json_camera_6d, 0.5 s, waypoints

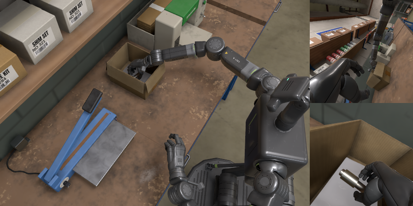R -118 -159 1594, -18 64 75, -84 -50 23, 39, tips 15 19 124, 21 73 125, 4 73 125, -13 74 121, -28 76 109. L 67 174 1143, -35 -31 88, -29 93 21, 44, tips 15 -17 124, 23 -76 126, 6 -76 125, -10 -40 66, -21 -39 60. Camera 1294, 2 -53 -85
{"right": {"position": [-0.118, -0.159, 1.594], "rotation": [-0.519, 0.582, -0.625, -0.836, -0.498, 0.231], "gripper": 0.039, "thumb": [0.015, 0.019, 0.124], "index": [0.021, 0.073, 0.125], "middle": [0.004, 0.073, 0.125], "ring": [-0.013, 0.074, 0.121], "little": [-0.028, 0.076, 0.109]}, "left": {"position": [0.067, 0.174, 1.143], "rotation": [0.888, 0.186, 0.421, -0.294, 0.933, 0.206], "gripper": 0.044, "thumb": [0.015, -0.017, 0.124], "index": [0.023, -0.076, 0.126], "middle": [0.006, -0.076, 0.125], "ring": [-0.010, -0.040, 0.066], "little": [-0.021, -0.039, 0.060]}}

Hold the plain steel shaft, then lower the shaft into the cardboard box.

{"right": {"position": [-0.105, -0.248, 1.447], "rotation": [-0.522, 0.583, -0.622, -0.829, -0.517, 0.212], "gripper": 0.039, "thumb": [0.014, 0.019, 0.124], "index": [0.021, 0.073, 0.126], "middle": [0.004, 0.073, 0.125], "ring": [-0.013, 0.073, 0.121], "little": [-0.028, 0.076, 0.109]}, "left": {"position": [0.067, 0.174, 1.143], "rotation": [0.888, 0.186, 0.421, -0.294, 0.933, 0.207], "gripper": 0.045, "thumb": [0.015, -0.017, 0.124], "index": [0.023, -0.076, 0.126], "middle": [0.006, -0.076, 0.125], "ring": [-0.010, -0.040, 0.065], "little": [-0.021, -0.039, 0.060]}}
